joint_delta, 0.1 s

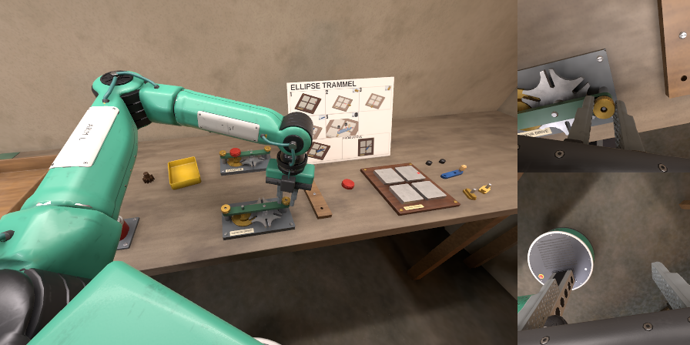R joints 19 129 13 105 -43 108 -159, 340 -450 1261, 0 0 -100, 0 -100 0, 110. L joints 104 36 -101 117 -81 83 -90, 486 109 917, 0 0 -100, 17 -99 0, 24. Torso joints 533. Base. Head 24 41. Camera 130 33 1332, 68 31 -66, 41 -91 0

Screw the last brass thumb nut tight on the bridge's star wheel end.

L496499504499499504442476 B500500500 E500500
